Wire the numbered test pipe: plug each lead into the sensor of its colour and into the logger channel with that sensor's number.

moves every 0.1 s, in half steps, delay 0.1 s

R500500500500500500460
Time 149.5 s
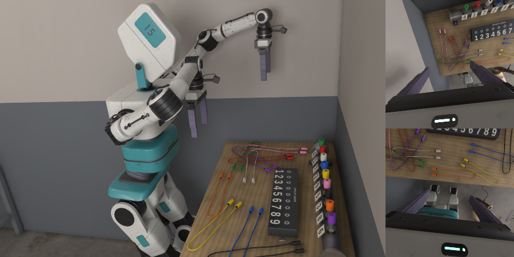C523 R492640581500600500468500405128e470585511 L573612653500600500469500405128e511569687

R509506489499500498460
R522518470498498494460
R538532448497498490500
R552542428496498487460
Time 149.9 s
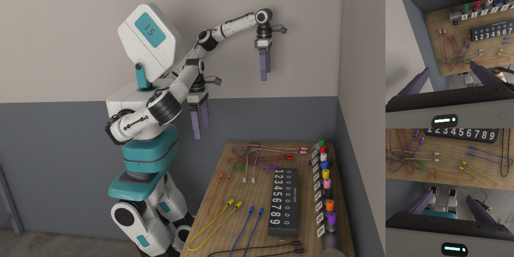C523 R496642577503600499469500405099e469587509 L573612653500600500469500405128e511569687

R560546420495498485460
R561548417495496485460e469538455
R561548417493496485478e468534460
R562548419495498485500e470536466
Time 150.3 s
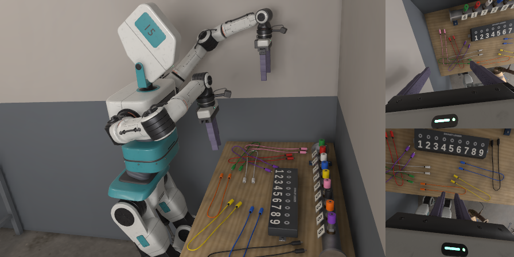C523 R509653559513599496471500404027e463596498 L573612653500600500469500405128e511569687

R562548419495498485500e468538466
R563548416495498485500e469536470
R561546417495498485500
R562546419495498485500
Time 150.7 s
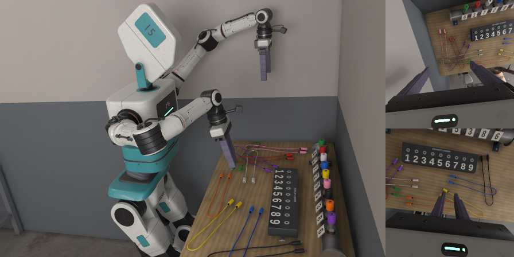C523 R522664541524597493473500404027e456604491 L573612653500600500469500405128e511569687

R562548419495496485500
R562550419495496485500
R560550420496498482500
R561548421496498482500
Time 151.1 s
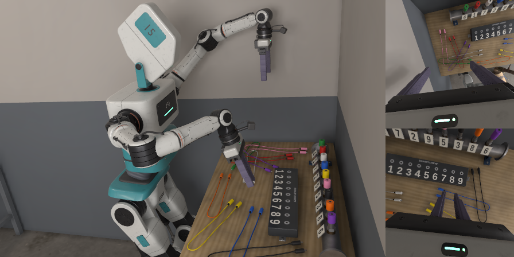C523 R536675523534594491476500403027e451612487 L574612653500600500469500405128e511569687

R563548421497498484500
R563550421497498484500
R561552421497498484500
R561552421495498485500
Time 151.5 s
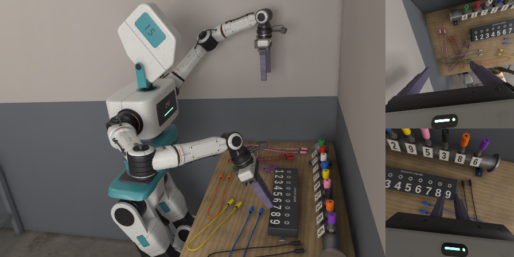C523 R549686505545589490477500403027e449619485 L574612653500600500469500405128e511569687

R560554426496496482500e508524504
R557554431496496482500
R545550445497498484500
R531544467498500488500
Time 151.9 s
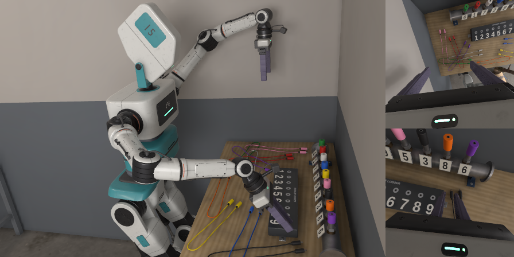C523 R561698489555583488480499402027e451625486 L573612653500600500469500405128e511569687

R518530484499500492500
hold
R503500501499500498500
R501498502
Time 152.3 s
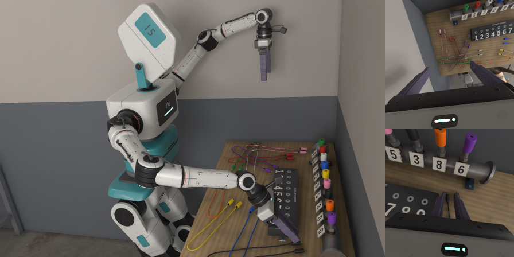C523 R564703486558580488480500402027e452629487 L573612653500600500469500405128e511569687

hold
R499512503
R500530506
R500536506
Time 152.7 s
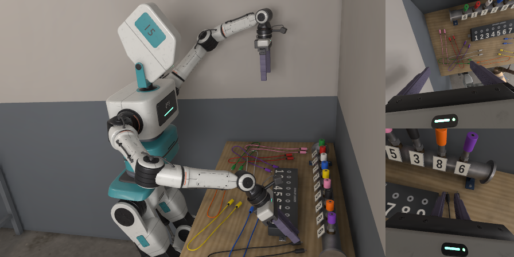C523 R564705486559580488480500402027e452630487 L573612653500600500469500405128e511569687

R499530503
R499522498
R500514500
R501508502
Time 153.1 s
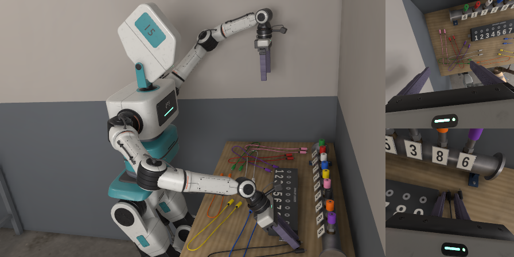C523 R564711486559580488480500402027e453633488 L573612653500600500469500405128e511569687

hold
hold
R500506500500500500473
hold
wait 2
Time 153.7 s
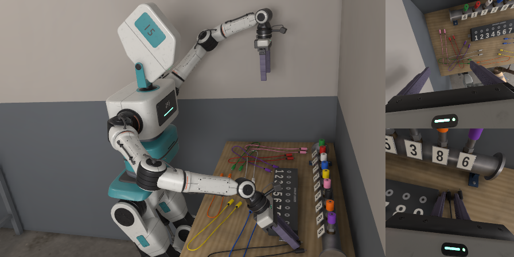C523 R564711486559580488480500402027e453633488 L573612653500600500469500405128e511569687

hold
hold
hold
hold
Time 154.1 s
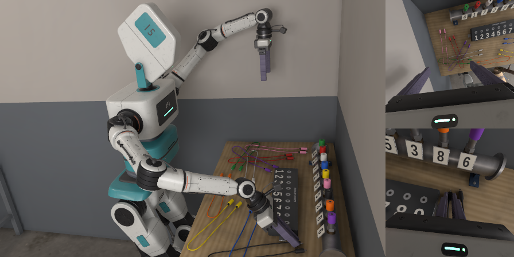C523 R564711487560579488481500402013e453633488 L573612653500600500469500405128e511569687

R499488498
R497468499501502502500
R498454501502508506500
R494452502504518511500
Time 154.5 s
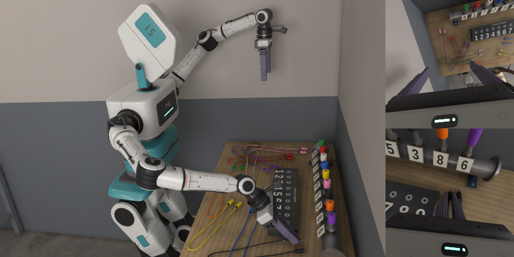C523 R563707486558580487479500402013e453631488 L574612653500600500469500405128e511569687

R493452511506530517500
R490450516507538521500
R484446528512546523500
R478448543515552527500
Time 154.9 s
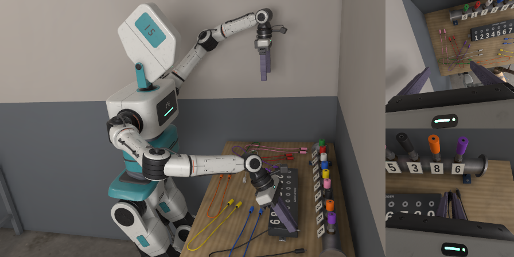C523 R562696489543588479456500410013e458625490 L574612653500600500469500405128e511569687

R476458556517552528500
R473468566521552525500
R471478573524554522500
R472484576525554519500
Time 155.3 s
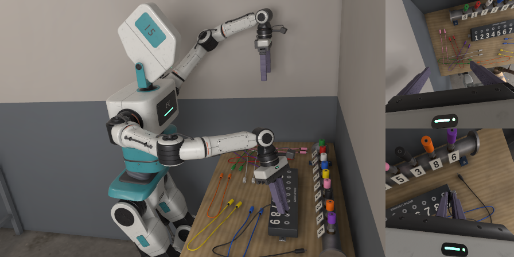C523 R556687502517597481424501435013e470619498 L574612653500600500469500405128e511569687

R475492579526552517500
R476498581530552514500
R476502581531554511500
R478502583532554508500
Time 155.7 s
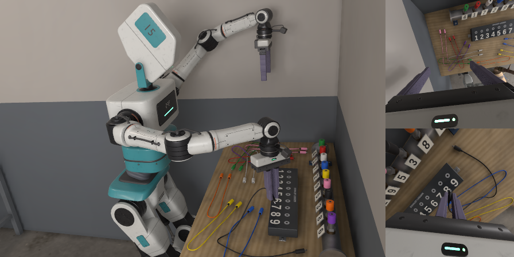C523 R550685520501600499404500471013e476619505 L574612653500600500469500405128e511569687

R483504583533552504500
R487504582532552500500e477514476
R489504583533554498500
R494504584532554494500
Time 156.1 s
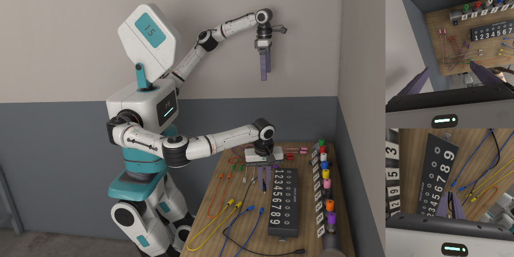C523 R547686538503598522401501511013e474622502 L574612653500600500469500405128e511569687

R501508582531554492500
R509508579532552488500
R522514573529552484500
R536518564528554483500
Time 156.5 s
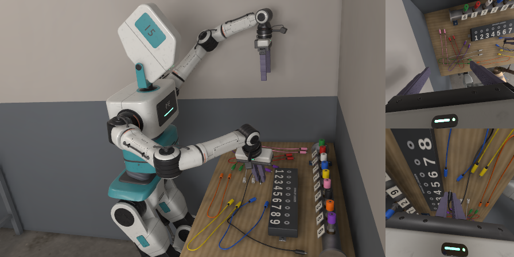C523 R548688556523589539413501549013e466628496 L574612653500600500469500405128e511569687

R555520545525554481500
R570522528522550478500
R571518517518546477500
R565514513516544478500
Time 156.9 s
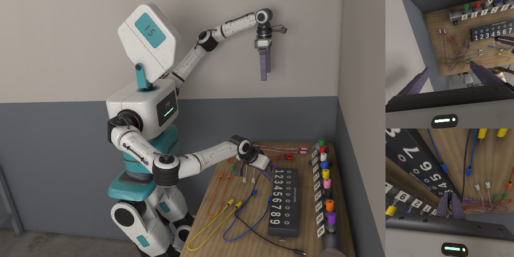C523 R560693565551577539438500579013e464635495 L573612653500600500469500405128e511569687

R562510509512540479500
R557508509508536480500
R553506508507532483500
R546506506506524485500
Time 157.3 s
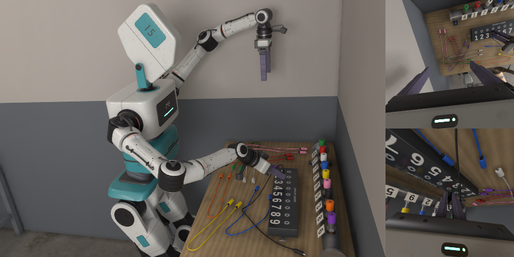C523 R573695568571565528463500593013e467643500 L574612653500600500469500405128e511569687

R528504501502514493500
hold
hold
hold
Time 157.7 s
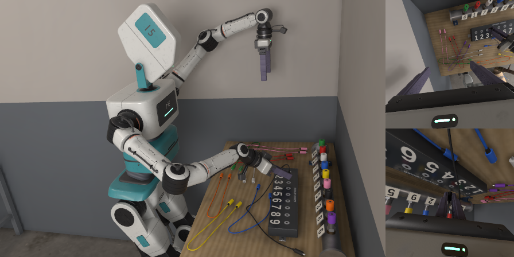C523 R578695568576561523471500596013e469648505 L573612653500600500469500405128e511569687

R496508501499500498500
R494516502
R496518501
R500516500
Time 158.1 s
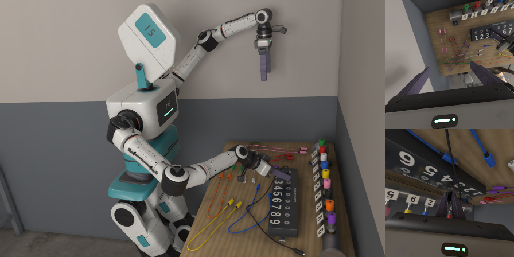C523 R577698568577560523471500596013e469650505 L573612653500600500469500405128e511569687

R500516500
R498518501
R497520499
hold
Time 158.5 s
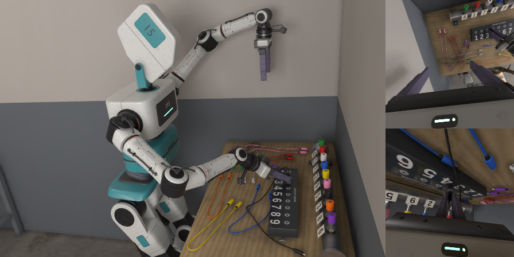C523 R578699569578559523471501596013e468652505 L573612653500600500469500405128e511569687

hold
hold
R496522499
R496530499
R496538499
